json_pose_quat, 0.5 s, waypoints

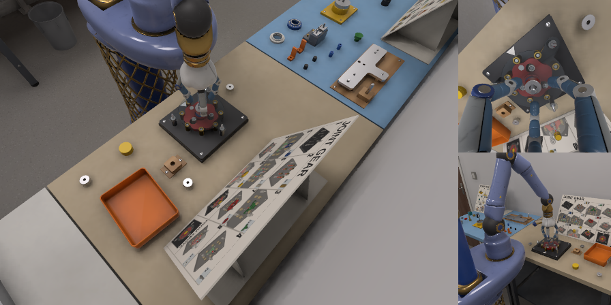R 375 -117 943, 1 -1 -100, 91 41 1, 49, tips 0 -32 146, 29 16 147, -28 16 147. Base. Camera 736 -418 1517, -30 36 -88, 73 68 3
{"arm": {"position": [0.375, -0.117, 0.943], "rotation": [0.006, 0.545, 0.838, 0.000], "gripper": 0.049, "thumb": [0.000, -0.032, 0.146], "index": [0.029, 0.016, 0.147], "middle": [-0.028, 0.016, 0.147]}, "base": [0.000, 0.000, 0.000]}

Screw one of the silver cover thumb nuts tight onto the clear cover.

{"arm": {"position": [0.358, -0.016, 0.949], "rotation": [-0.002, 0.372, 0.928, 0.000], "gripper": 0.048, "thumb": [0.000, -0.032, 0.147], "index": [0.028, 0.016, 0.147]}}
